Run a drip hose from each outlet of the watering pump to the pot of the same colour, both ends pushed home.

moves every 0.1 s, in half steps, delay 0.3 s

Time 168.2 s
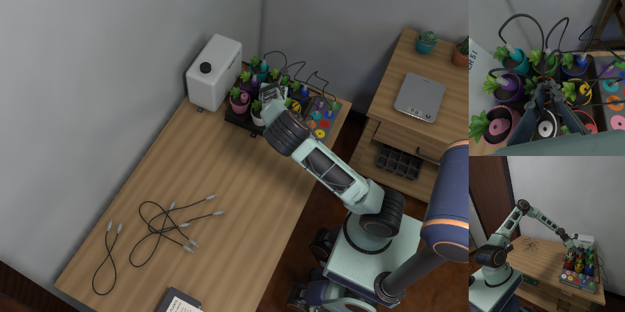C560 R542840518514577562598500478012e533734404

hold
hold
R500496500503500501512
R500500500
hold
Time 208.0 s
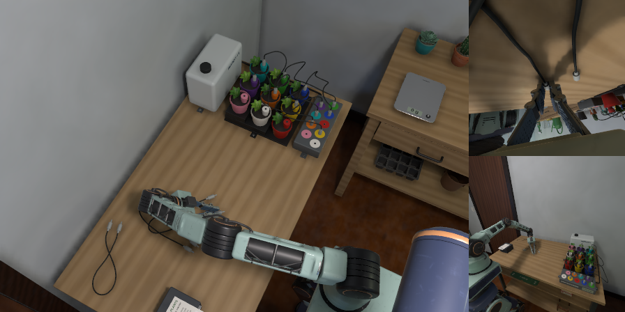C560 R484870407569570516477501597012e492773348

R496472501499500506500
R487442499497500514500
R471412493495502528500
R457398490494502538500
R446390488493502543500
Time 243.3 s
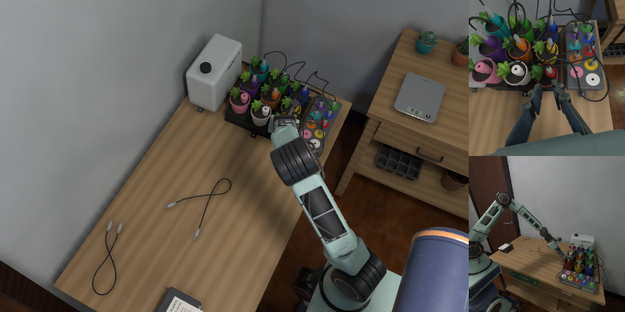C560 R547839478510583554598502478024e534720374

R416526414451502513500
R417526416452504515500
R417528416452504515500
R417528416454502514500
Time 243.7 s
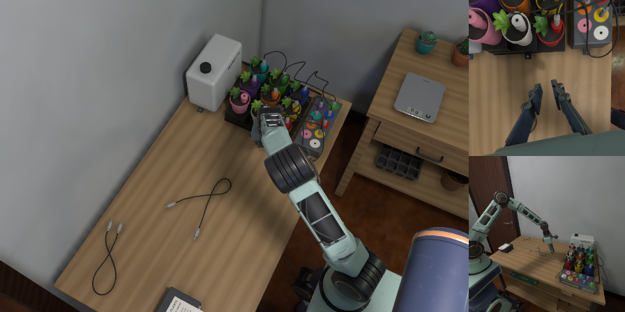C560 R527840457501598521597505475024e531720371

R416528414453502512500
R415530413451504513500
R417530416453504512500
R416532414453502512500
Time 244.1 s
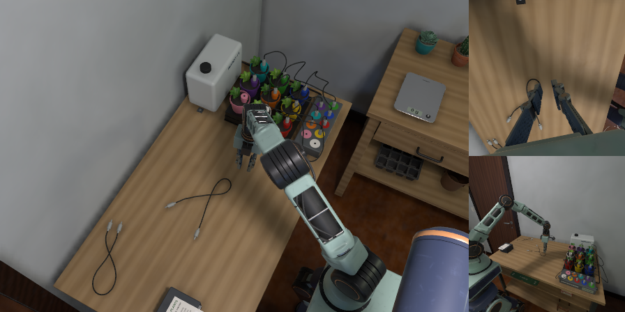C560 R509845439491599488596505471024e529726377

R416534414453502512500
R420536416453504512500e480582535
R432536428459504511500
R446536437468502510500
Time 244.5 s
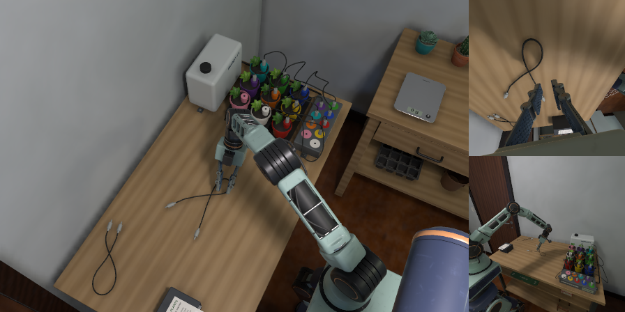C560 R491851421482588455595503468024e526738385

R465536456478502507500
R480534470486502504500
R493520486
hold
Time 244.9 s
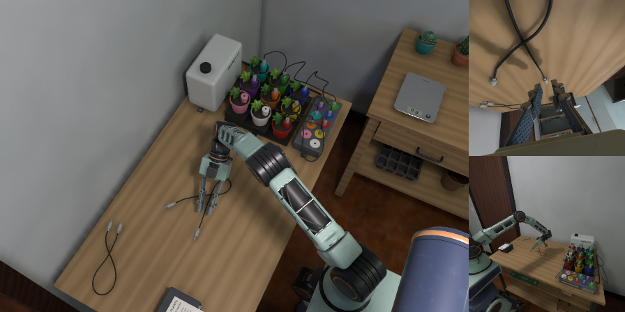C560 R476859405476569432594500466024e522754391

hold
hold
R495508489498500501500
R490516478
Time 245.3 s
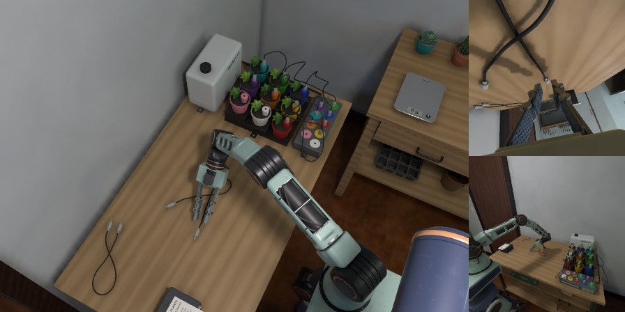C560 R473863401474564428594500466024e522759393

R487520473
R488520475498500501500
R492520477
R494520480
